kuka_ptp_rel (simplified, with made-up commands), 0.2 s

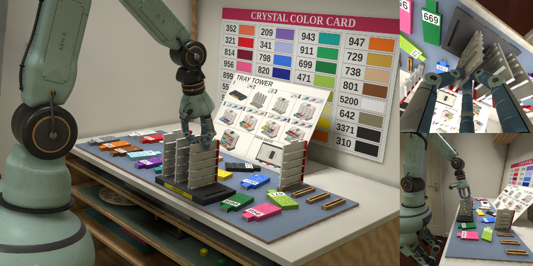R joints 9 -1 126 5 32 -103, 394 -54 151, 25 -1 -97, -1 100 -1, 3, tips 0 -11 147, 5 6 146, -6 6 147. Torso joints 272. Base. Camera -467 -1009 527, 64 72 -26, 76 -65 5

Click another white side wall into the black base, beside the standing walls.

PTP_REL {A1 -0.01, A2 -0.25, A3 -0.06, A4 -0.05, A5 0.29, A6 0.07}
GRIP(8.1)
SET_thumb({thumb_x 0.0, thumb_y -4.2, thumb_z -0.3})
SET_index({index_x 3.7, index_y 2.6, index_z -1.2})
SET_middle({middle_x -3.9, middle_y 2.7, middle_z -1.1})
